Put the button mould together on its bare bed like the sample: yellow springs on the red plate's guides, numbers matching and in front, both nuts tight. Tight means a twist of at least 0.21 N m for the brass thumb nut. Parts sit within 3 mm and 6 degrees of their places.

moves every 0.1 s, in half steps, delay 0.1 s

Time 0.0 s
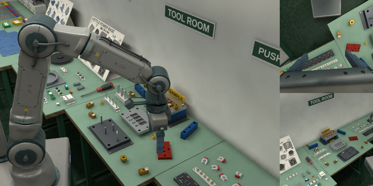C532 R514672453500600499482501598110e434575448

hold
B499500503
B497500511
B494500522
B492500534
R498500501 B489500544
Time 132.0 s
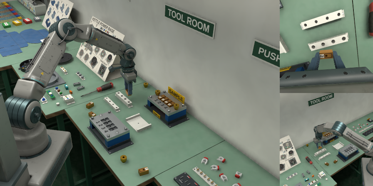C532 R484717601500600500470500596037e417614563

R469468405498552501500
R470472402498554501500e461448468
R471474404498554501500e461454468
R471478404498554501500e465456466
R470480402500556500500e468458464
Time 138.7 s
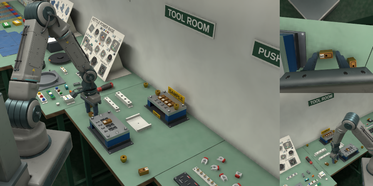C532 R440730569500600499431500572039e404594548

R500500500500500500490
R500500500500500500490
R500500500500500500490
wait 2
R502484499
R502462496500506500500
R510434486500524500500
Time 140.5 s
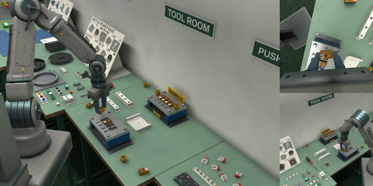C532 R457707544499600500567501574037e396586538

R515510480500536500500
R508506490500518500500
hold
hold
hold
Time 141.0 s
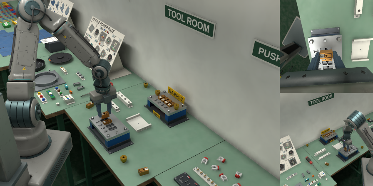C532 R460708540499600500583501555037e398588541

R500502500502500506500
R499506498505500511500
R502512499506500513500
R500514500507500510500
R498514501503500505500
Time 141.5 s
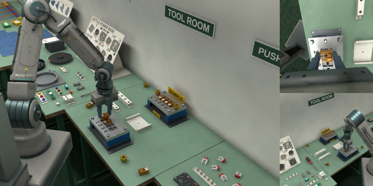C532 R460711540491600504583505555037e404589541

R497510499
R500506500
R504504499
R503504498498500497500
R500506500497500492500
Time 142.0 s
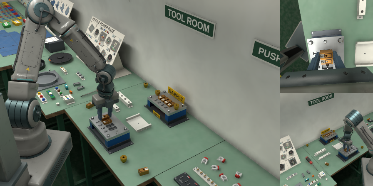C532 R460713540491600503583505556037e405590542

R499506498497500492500
hold
hold
hold
R498504501497500495500
R498510501493500490510
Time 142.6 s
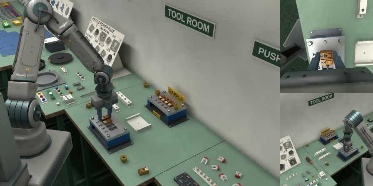C532 R460714540495600502583503555037e403590543

R498508501494500492500
hold
hold
R497490499
R496480505
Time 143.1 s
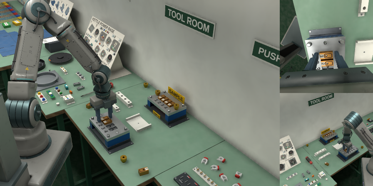C532 R459715540499600499583501555047e401590544

R489474522500496500500
R478476546500490500500
R465488570500488500500e452504508
R459500581500486500506e453512520
R458510587500484500500e459518525
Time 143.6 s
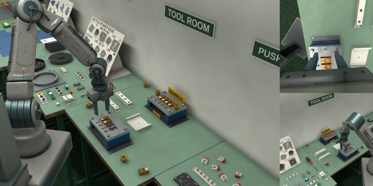C532 R454710552500600499579501561047e390590545

R458516587500484500500
R457520585500486500500
R457524585503486501500
R458528584503484501500
R460530580500486500500
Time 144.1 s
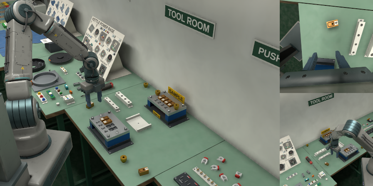C532 R442715575500600499570501572053e382597552

R464534571500488500500
R470536559501490502500
R483530538501494502500
R491522518500496500500
R496512505
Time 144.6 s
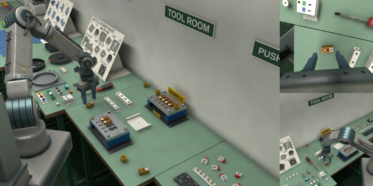C532 R434724590500600499563501578053e379605560

hold
hold
R500500500
R500502500
R503508501
R503516501
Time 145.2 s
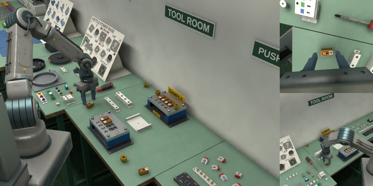C532 R434725591500600499562501578053e379605560

R503518501
R503518501
R500512500
R500508500
hold
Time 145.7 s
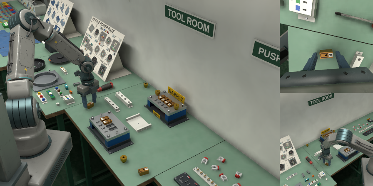C532 R434729591500600499562501578053e381608562

hold
R500500500502500499460
R500500500500500500460
R500498500500500500460
R500498500500502500490
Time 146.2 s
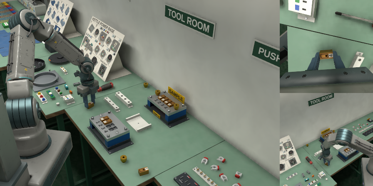C532 R434730591500600499562501578037e381608562

R500500500500500500490
R500500500500500500490e495504503
hold
hold
hold
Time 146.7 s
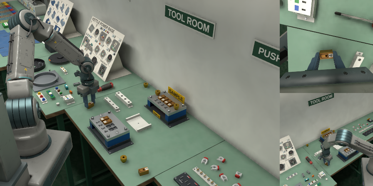C532 R434730591500600499563501578037e380608563

hold
hold
R502484496500496500500
R507466488500486500500
R516450467501460502500
R530440445500434500500
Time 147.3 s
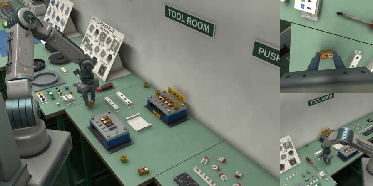C532 R436724588500600499551501586037e382602558

R539440430500416500500
R540448424500408500500
R542458423500406500500
R542464423500406500500
R542468423500404500500
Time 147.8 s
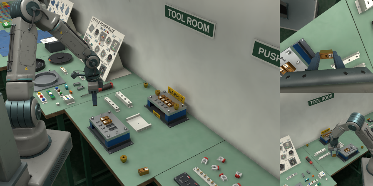C532 R447711568500600500470500595037e396586539

R542470423500404500500e538470435
R542474423499404498500
R540478424499404498500
R541480421500406500500
R542484423500406500500
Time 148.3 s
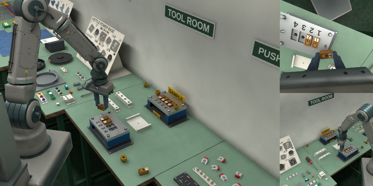C532 R458704547500600500407500536037e406579521

R542490423499404498500
R540496424499404498500
R540508427500410500500
R534518436500422500500
R522526458500448500500
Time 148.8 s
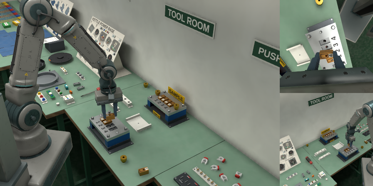C532 R469705527499600500411500455037e415578512

R511526480499472498500
R504516495
hold
R499498498
hold
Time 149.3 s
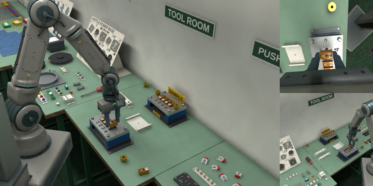C532 R470708524500600500417500444037e418579513

R500500500498500501500
R498502501494500502500
R499506503488500501500
R499512503487500499500
R498516501487500499500
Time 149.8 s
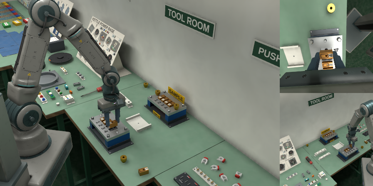C532 R470710524500600493417496445037e419581517

R501516497
R501512497
R500506500
R501502504
R501504504504500499500
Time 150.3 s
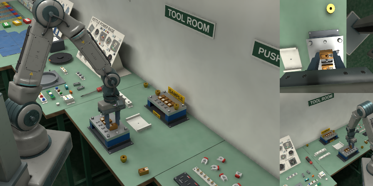C532 R470713524500599490417494445037e420582520

R500508500507500500500
R501506497507500500500
hold
R500498500
hold
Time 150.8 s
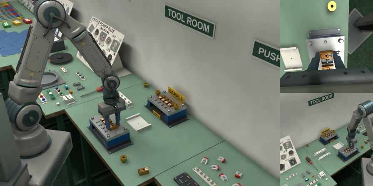C532 R470714524500600494417497445037e422582518

R500500500
R499506498506500501500
R499510498513500501510
R501506497
hold
R498500501
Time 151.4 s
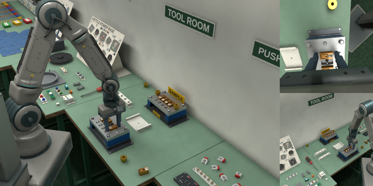C532 R470715524500600499417499444047e424582515

hold
hold
hold
R500490500
R502480496
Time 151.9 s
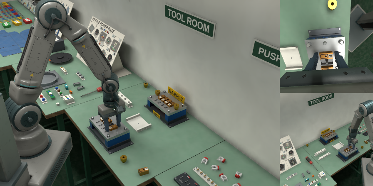C532 R470715524500600499417499444047e423582515

R516474477500502500500
R532476454500506500500
R546486432500510500500
R554500420500510500506e536510485
R558510415500512500500
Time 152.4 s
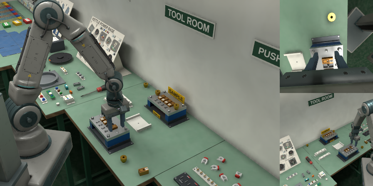C532 R478710513500600500414499449047e426581510

R556514416500512500500
R556518416500512500500
R556522416500510500500
R556526418499510498500
R552530421499510498500
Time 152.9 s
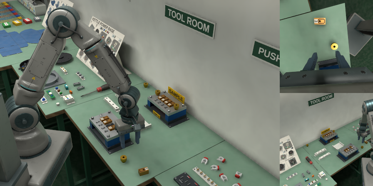C532 R493715490499600500409499458053e442588503

R548534428499510498500
R542536437500510500500
R527530458
R513524479499502498500
R504512495
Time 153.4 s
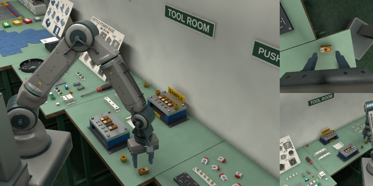C532 R504724474499600500406499465053e454597497

hold
hold
R500508500
R497518499
R497522499
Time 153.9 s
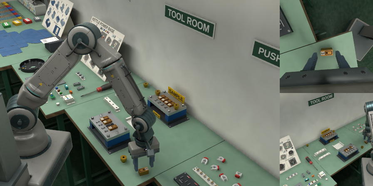C532 R504727474500600499406500465053e455598497

R500518500
R500514500
R500508500
hold
R500500500
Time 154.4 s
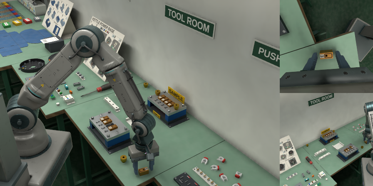C532 R504730474500600499406500465053e457599496

R500500500500500500460
R500500500500500500460
R500500500500500500460
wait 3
R498500501500500500463
hold
hold
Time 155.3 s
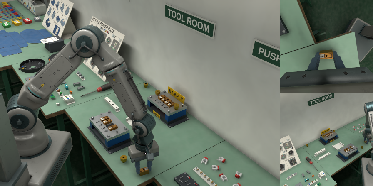C532 R504730474500600499406500465037e457599496

hold
R498484504500506500500e492494513
R493468512500516500500e480484524
R480454531500544500500e462472540
R468450549500572500500e449468557
R461452560500588500500e443468566
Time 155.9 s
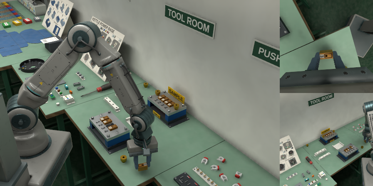C532 R501723478500600500401500488037e449594504

R458458563500594500500e443474566
R458464563501596502500e444480563
R459468564501596502500
R459472564500596500500
R458474563500596500500
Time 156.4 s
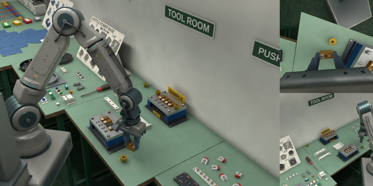C532 R490712495500600500427500569037e433588521

R458478563501596502500e439494556
R458480563501594502500e437500557
R459482564500594500500
R458484563500596500500
R458488563500596500500
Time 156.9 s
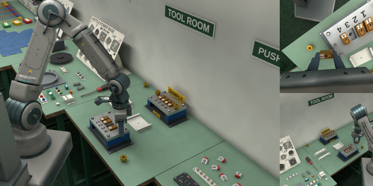C532 R478706512500600499508501600037e415588535

R458492563500594500500e434524562
R461500560500590500500
R467508554500580500500
R476516536501556502500
R486518519501532502500
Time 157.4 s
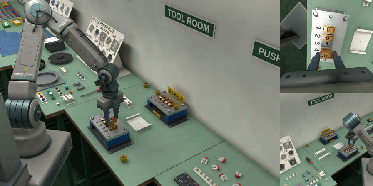C532 R468706528500600499577501563037e401595550

R495512506500514500500
R498504501
hold
hold
R501502502505500507500
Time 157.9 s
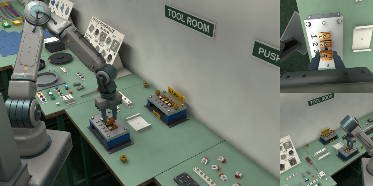C532 R467709529500600499583501556037e400596551

R501506502506500513500
R503510501506500513500
R500514500505500511500
R497512499
R499510498
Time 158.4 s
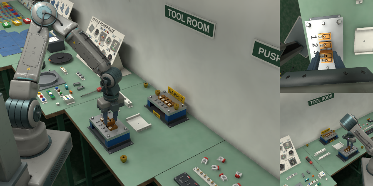C532 R467711530490599504583506556037e408597551

R502506499
R504504499
R503506501498500497500
R499508498497500492500
R499504498497500492500
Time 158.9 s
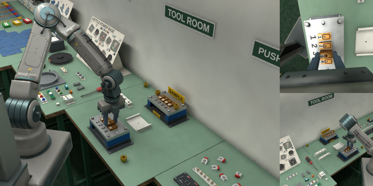C532 R467713530492600503583505556037e408598552

R500500500
hold
hold
R498506501497500495500
R497510499495500489510
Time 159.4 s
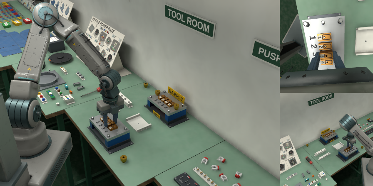C532 R467714530495600502583503556037e407598552

R497508499e483506511
R500502500498500497500e491506508
R500500500e497502502
R500500500500500500500
hold
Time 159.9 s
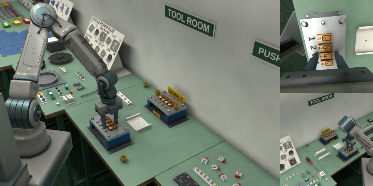C532 R467715530500600499583501556047e404599554

R500500500
hold
hold
R500490500
R501478497500496500500
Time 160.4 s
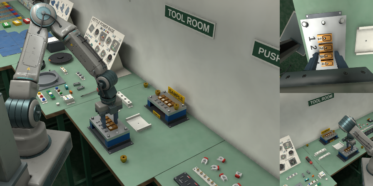C532 R467715530500600499583501555047e404598553

R505472487500472500500
R512470472500446500500
R519478460500426500500e527464450
R520488455500414500496e536468446
R520496455500410500500
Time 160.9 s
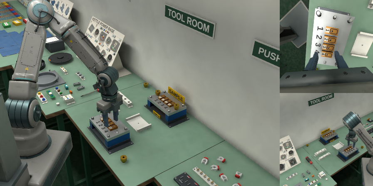C532 R469709523500600499552500586047e408590542

R521498452500408500500
R521500452500408500500
R520504455500408500500
R520508455500408500500
R521510452500408500500e539496459
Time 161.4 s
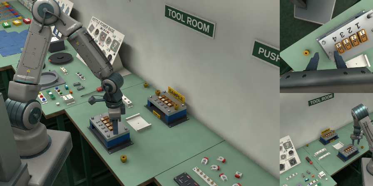C532 R475709510500600500469500595043e420584526

R521512452500410500500
R519516453497410499500
R519522453499408498500
R519528453500408500500
R518538456500416500500
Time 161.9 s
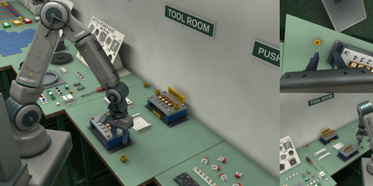C532 R480714498500600500408500539043e432585514

R516544463500428500500
R510540476500452500500
R505530489500478500500
R501516497499492498500
hold
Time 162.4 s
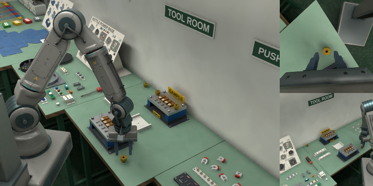C532 R483724491499600500400499493043e442589508

hold
hold
R500510500
R498520501
R499522498
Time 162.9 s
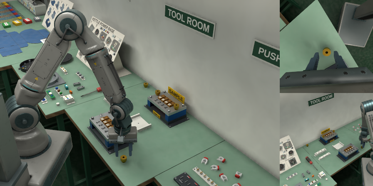C532 R483725491500600499400500493043e443590508

R499520498
R498516501
R500510500
hold
R500500500
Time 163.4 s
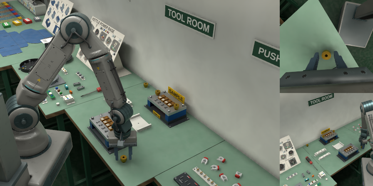C532 R483729490500600499400500493043e446592507

R501500502500500500460
R500500500500500500460
R500500500500500500465
hold
hold
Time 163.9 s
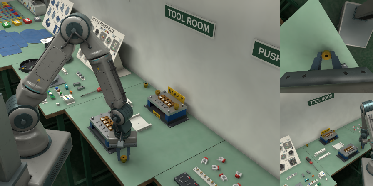C532 R483729491500600499400500493027e446592507

hold
R498486504
R497468509500496500500e471482515
R492448527500484500500e449470521
R485434549501474502500e431462520
R480430567500466500500
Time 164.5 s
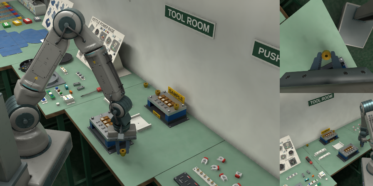C532 R481719497500600500402500482027e436586510

R477436576500460500500
R478446578500458500500
R481458571500462500500
R484480552501472502500
R490498531501482502500
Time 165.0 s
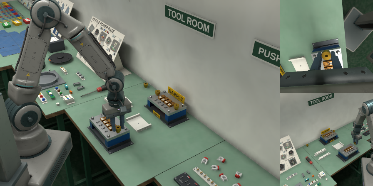C532 R476707515500600499413499450027e421580512

R497504514
hold
hold
hold
R499502498
R499504498
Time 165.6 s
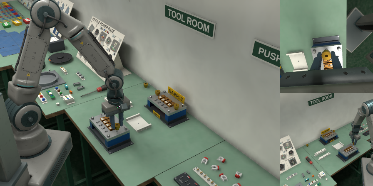C532 R475707517500600500415499447027e421580512

R499508498
R502512499
R500512500
R500510500
R500510500
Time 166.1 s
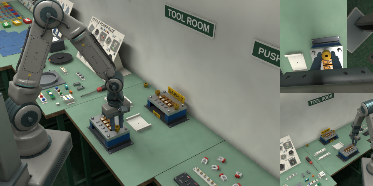C532 R475710516500600500415499447027e423581513

R500508500
R500504500
hold
hold
R500502500500550500500
R500502500500598500500
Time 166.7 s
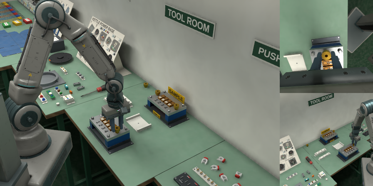C532 R475711516500600500413500451027e423581514

R500502500498616501500e491510540
R500502500498618501500
R500502500498618501500
R500502500500618500500
R500502500500618500500e489518548
